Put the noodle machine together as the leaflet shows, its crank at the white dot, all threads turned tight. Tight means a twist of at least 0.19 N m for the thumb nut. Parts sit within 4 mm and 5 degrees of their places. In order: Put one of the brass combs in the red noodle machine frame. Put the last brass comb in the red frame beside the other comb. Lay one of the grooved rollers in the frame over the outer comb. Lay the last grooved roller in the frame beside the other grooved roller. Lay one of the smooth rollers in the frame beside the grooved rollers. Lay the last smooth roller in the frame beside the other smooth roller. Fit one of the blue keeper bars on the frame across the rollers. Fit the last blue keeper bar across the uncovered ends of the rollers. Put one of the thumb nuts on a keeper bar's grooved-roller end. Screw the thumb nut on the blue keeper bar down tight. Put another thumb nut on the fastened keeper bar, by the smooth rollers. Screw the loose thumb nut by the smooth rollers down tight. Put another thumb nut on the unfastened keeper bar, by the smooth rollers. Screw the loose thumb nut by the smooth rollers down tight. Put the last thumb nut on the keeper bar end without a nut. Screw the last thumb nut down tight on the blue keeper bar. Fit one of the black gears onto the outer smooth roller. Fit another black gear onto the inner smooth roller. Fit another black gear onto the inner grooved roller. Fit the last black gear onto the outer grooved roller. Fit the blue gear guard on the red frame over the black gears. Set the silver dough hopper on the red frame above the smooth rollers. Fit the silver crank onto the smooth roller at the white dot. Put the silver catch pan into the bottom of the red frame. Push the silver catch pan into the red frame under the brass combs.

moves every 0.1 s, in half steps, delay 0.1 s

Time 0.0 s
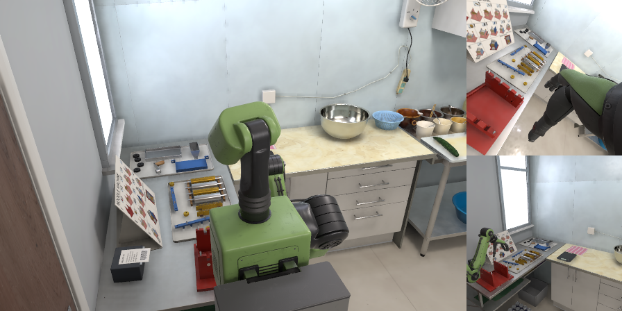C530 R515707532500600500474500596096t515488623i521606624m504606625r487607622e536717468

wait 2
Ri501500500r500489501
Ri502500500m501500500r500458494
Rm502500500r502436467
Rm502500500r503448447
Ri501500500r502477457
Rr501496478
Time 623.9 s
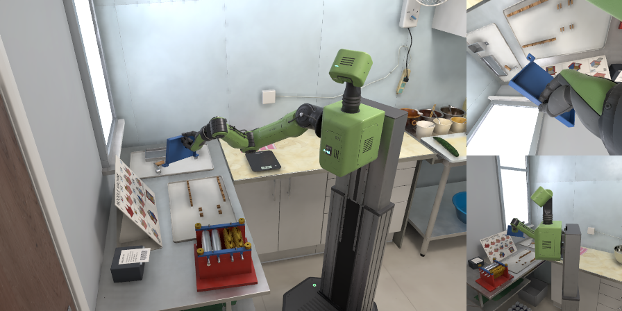C530 R441687615416494554488599492000t515540624i522553625m506552624r490543555e512706636

R503498503 B458496584
B458496584
Rt501527487i498488495 B458496583
B459497581
B460497580
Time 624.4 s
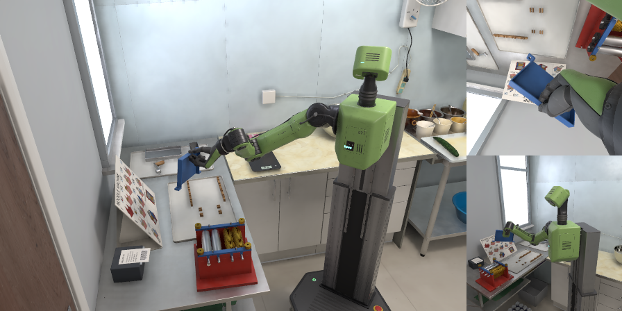C530 R456687575403494524491599488000t515540624i522553625m506552624r490543555e516706618

B461497579
B462497577
B464497572
B466497568
B468497563
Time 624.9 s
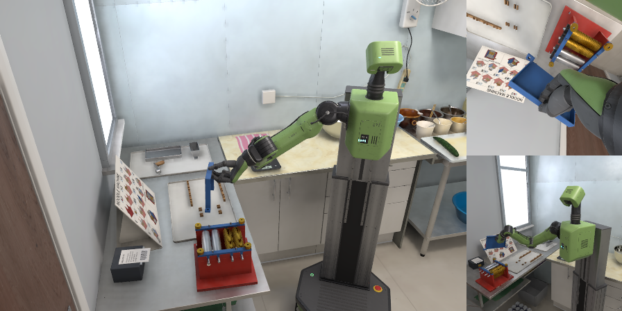C530 R479687545400494495494599486000t515540624i523553625m506552624r490543555e525706603

B470498558
B473498553
B476498548
R500498500 B479498542
B482498535
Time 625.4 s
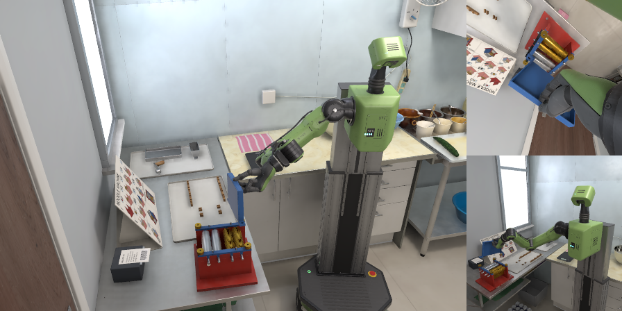C530 R501687528403494475498599485000t515540624i523553625m506552624r490543555e533706594

B486499529
B489499522
R500500500 B492499517
R499500501500502500500 B496499511
Rt500526487m499484490
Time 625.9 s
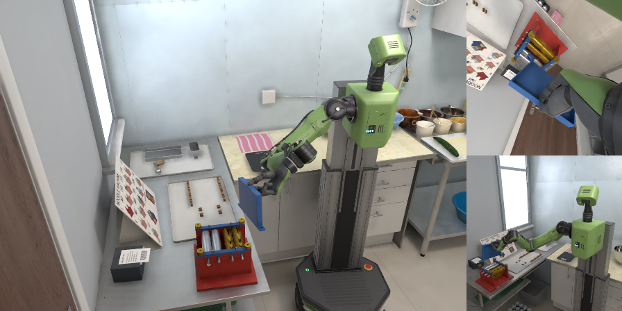C530 R511687523406494467499599485000t515540624i523553625m506552624r490543555e537706592

hold
hold
hold
hold
hold
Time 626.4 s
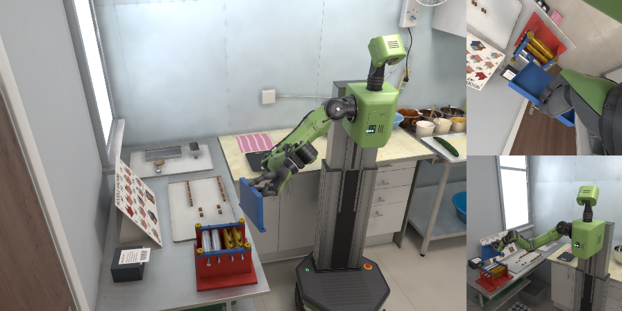C530 R511687522406494467499599485000t514540624i522553625m505552624r490543555e537705592

hold
hold
hold
hold
R507516502500500497500 B500500500
R513538502502502493500
